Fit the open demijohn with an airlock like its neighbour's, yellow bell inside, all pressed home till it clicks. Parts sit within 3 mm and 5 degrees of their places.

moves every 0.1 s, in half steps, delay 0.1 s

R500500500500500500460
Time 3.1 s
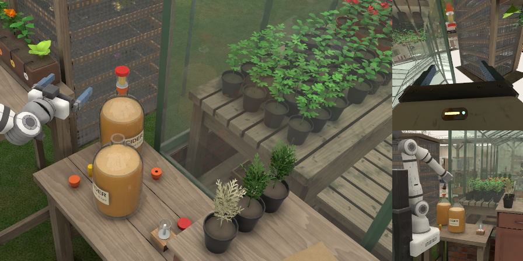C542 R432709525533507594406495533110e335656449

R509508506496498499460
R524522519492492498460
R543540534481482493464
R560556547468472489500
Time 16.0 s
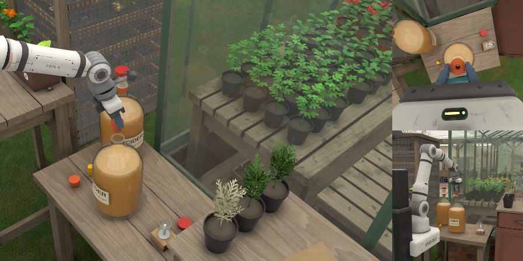C542 R464745526523596515554500416038e375659469

hold
R502512501
R502528501
R502540501
R500540500
R500534500
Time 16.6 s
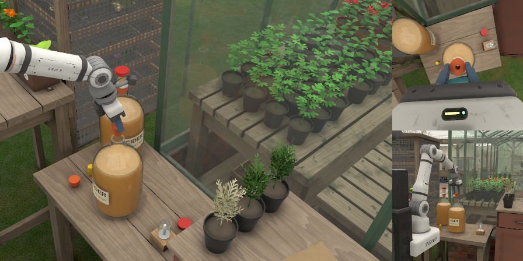C542 R464751526523596515554500416038e377660470

R500530500
R500524500
R500520500
R500512500
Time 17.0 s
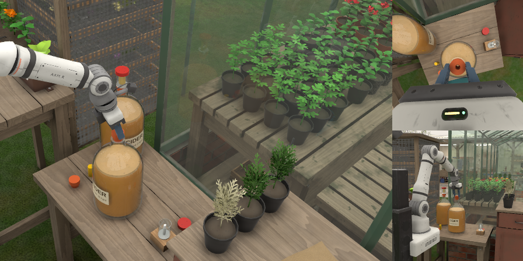C542 R464757526523596515554500416038e379660471

hold
hold
hold
R500504500
R500512500
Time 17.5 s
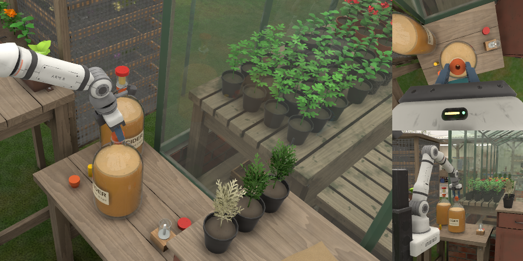C542 R464758526523596515554500416038e379661471

R500516500
R500518500
R500524500
R500530500
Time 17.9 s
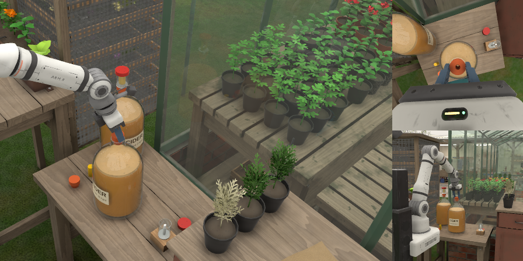C542 R464759526524596515554500416038e380661471

R500536500
R500538500
R500538500
hold
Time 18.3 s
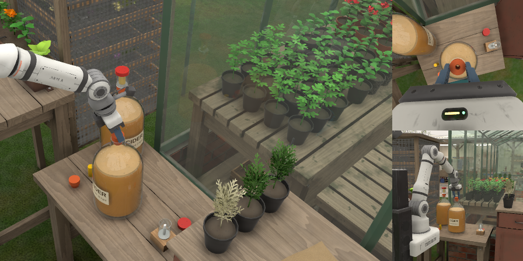C542 R464759526525595516554500416038e380661471

hold
R500528500
R500516500
R500506500
R500498500
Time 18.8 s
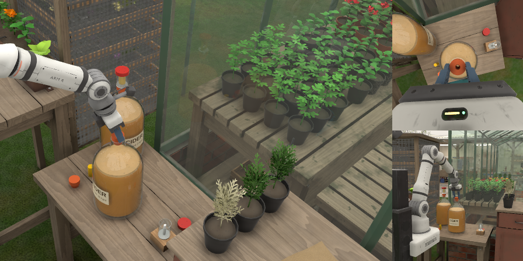C542 R464759526525596516554500416038e379661471

R500498500499500502500
hold
hold
R500496500500500500518
hold
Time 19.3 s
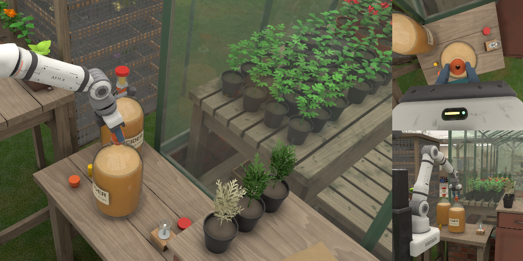C542 R464759526524596515554500416038e379661471

hold
hold
R500502500
hold
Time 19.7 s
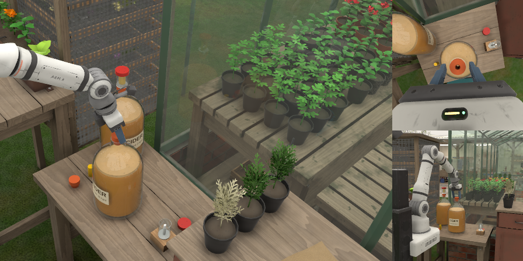C542 R464759526524596515554500416056e379661471

hold
hold
R501476498
R503452497
R519430484500502500500
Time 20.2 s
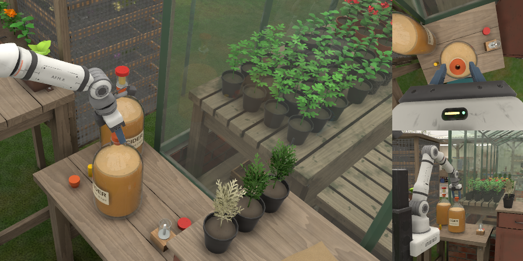C542 R464758526524596515554500416056e379661471

R538428466500504500500
R562444446500508500500
R574470432501510498508
R581506428501510498500
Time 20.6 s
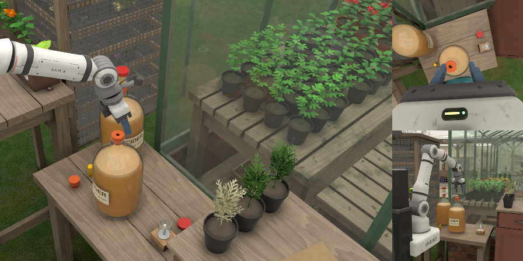C542 R471744520524596515552500414056e378660468

R580536430501512498500
R572560436501512498500
R565574443501514498500
R557584449501514496500
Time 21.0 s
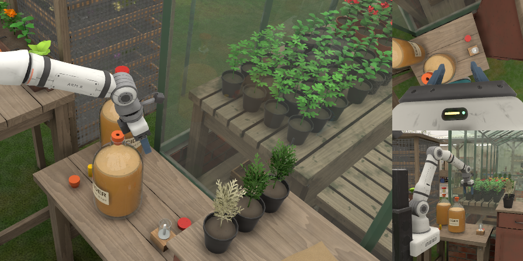C542 R487750506526596513545500411064e388663467

R551592455501514496500
R543598462499514496500
R540602465499514498500
R535606470501512498500
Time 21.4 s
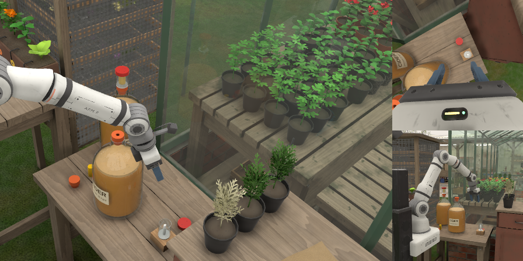C542 R499771496529595511535500406064e403671467

R532608471501512498500
R525608476501512496500
R522608479501512496500
R519606482501510498500
